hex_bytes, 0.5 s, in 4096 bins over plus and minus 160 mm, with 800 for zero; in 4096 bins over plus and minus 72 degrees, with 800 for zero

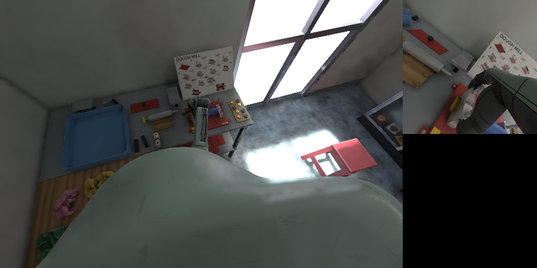R -54 853 596, -1 100 0, -30 0 95, 86, tips 18 4 149, 31 109 150, 8 109 150, -13 52 67. Base. Camera 1751, 0 89 45, 100 0 0

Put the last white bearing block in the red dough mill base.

8008008008008008001A381177F7FF8008738008008678008007D3886800800800
